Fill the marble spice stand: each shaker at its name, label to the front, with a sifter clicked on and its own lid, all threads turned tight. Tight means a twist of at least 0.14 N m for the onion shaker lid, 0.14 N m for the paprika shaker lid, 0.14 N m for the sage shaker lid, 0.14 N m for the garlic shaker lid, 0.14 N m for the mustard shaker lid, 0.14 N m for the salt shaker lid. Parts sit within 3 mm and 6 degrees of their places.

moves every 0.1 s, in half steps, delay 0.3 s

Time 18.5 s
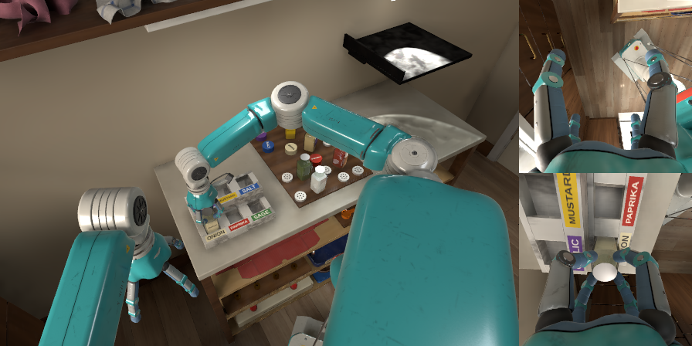C548 R453697386500600500475500403034t500476623i523500623m500523623r477500623e515626420 L447640314501600501537499593126t500573623i573500623m500427623r427500623e454598243

R506454501500496502500i506500500m500505500
R515442506500492502500
R532440519500486500500m500502500
R552450532500476500500
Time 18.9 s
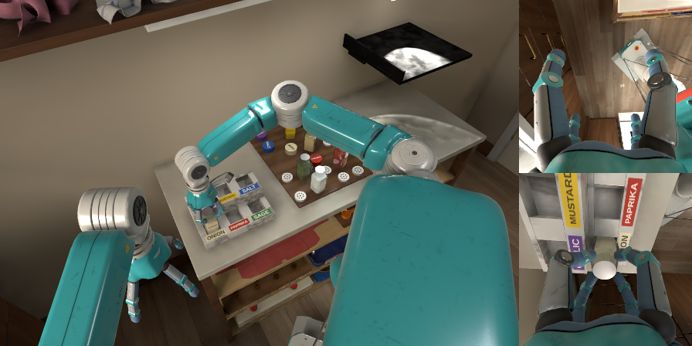C548 R453695386500600500475500403040t500473623i526500623m500526623r473500623e516625420 L447640314501600501537499593126t500573623i573500623m500427623r427500623e454598243

R571462543500466500500
R587474551500458498500
R598486559498452498500
R606496564498448498500
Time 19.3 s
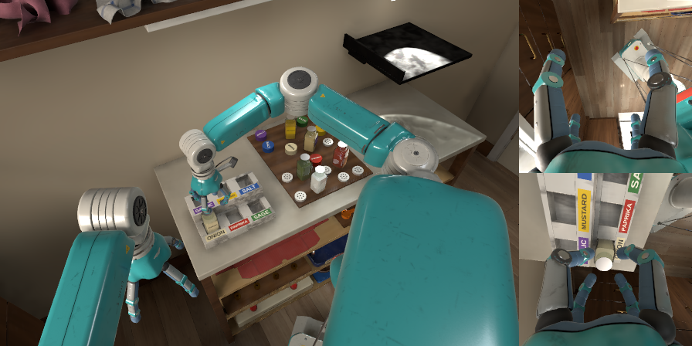C548 R459684390499600500486500401046t500470623i530500623m500529623r471500623e522618426 L447640314501600501537499593126t500573623i573500623m500427623r427500623e454598243

R611502567500446500500
R612506565500444500500
R610508565500444498500
R609508567500446498500
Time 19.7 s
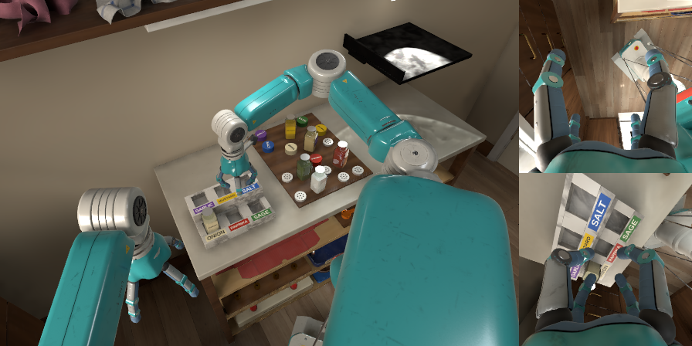C548 R479681403500600500520500402046t500470623i530500623m500530623r470500623e542615440 L447640314501600501537499593126t500573623i573500623m500427623r427500623e454598243

R609506567498446498500
R612506565498444500500
R612508565500444500500
R609508567500444500500
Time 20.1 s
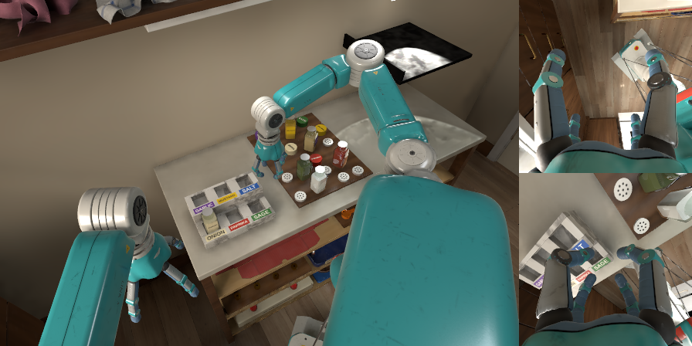C548 R506683419499600500562500421046t500470623i530500623m500530623r470500623e575614447 L447640314501600501537499593126t500573623i573500623m500427623r427500623e454598243

R609508567500444500500
R610508565500444500500
R606508564500448500500e592486451
R600506561500452500500e578492453
